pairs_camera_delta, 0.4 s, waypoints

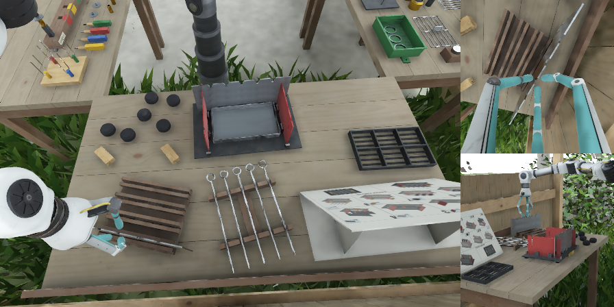R -265 186 532, 4 44 90, -21 88 -42, 22, tips 0 -17 199, 15 9 199, -15 9 199. Base. Camera 697, -4 -45 -89

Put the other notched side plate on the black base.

position x=+1 y=+16 z=+30 rotation rx=-0.3 ry=-0.1 rz=+0.0 grip=-1 thumb thumb_x=+0 thumb_y=+0 thumb_z=-1 index index_x=+0 index_y=+0 index_z=+0 middle middle_x=+0 middle_y=+0 middle_z=+0
